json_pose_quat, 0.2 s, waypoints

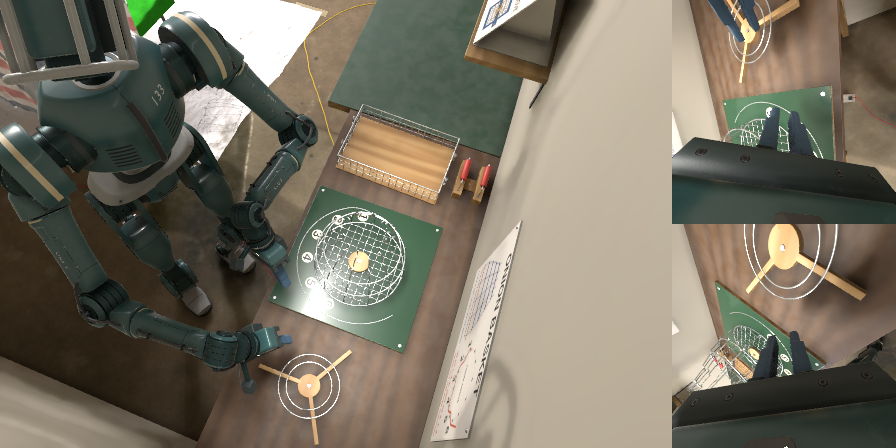R 599 -83 108, 22 54 -81, -43 -69 -58, 18. L 495 23 120, 57 -10 -82, -82 3 -57, 14. Base. Camera 830 -195 1297, -27 32 -91, 73 68 3
{"right": {"position": [0.599, -0.083, 0.108], "rotation": [0.306, -0.918, 0.248, -0.038], "gripper": 0.018}, "left": {"position": [0.495, 0.023, 0.120], "rotation": [0.182, -0.652, 0.695, -0.243], "gripper": 0.014}, "base": [0.000, 0.000, 0.000]}

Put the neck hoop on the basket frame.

{"right": {"position": [0.619, -0.133, 0.098], "rotation": [0.305, -0.922, 0.236, -0.039], "gripper": 0.022}, "left": {"position": [0.529, -0.014, 0.100], "rotation": [0.174, -0.637, 0.708, -0.250], "gripper": 0.019}, "base": [-0.001, 0.000, 0.000]}
